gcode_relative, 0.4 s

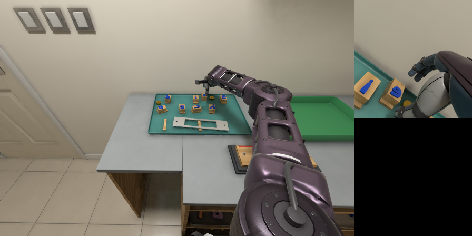R 571 -597 83, 16 -13 -98, 75 -63 21, 52, tips 12 7 105, 20 72 106, 6 72 106, -8 34 55, -18 33 50. Base. Head -37 43. Camera 118 -54 518, 58 -44 -68, -60 -80 0

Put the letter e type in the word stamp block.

G91 G1 X9.8 Y-0.4 Z-6.8 A-0.1 B-0.2 C-0.5 S52.0
